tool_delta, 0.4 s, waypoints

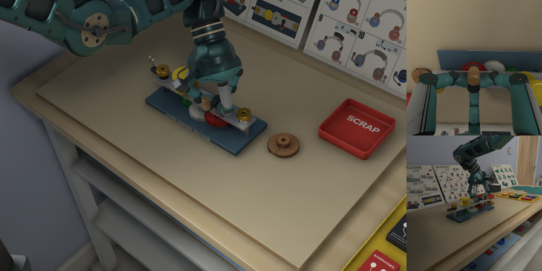R -47 825 861, 1 100 0, -32 0 95, 17, tips 0 -17 134, 14 8 134, -14 8 134. Base. Camera 894, -7 72 69, 100 9 0

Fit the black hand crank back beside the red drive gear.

R500500494500500500485t500512492i483490487m517490486 B500500499
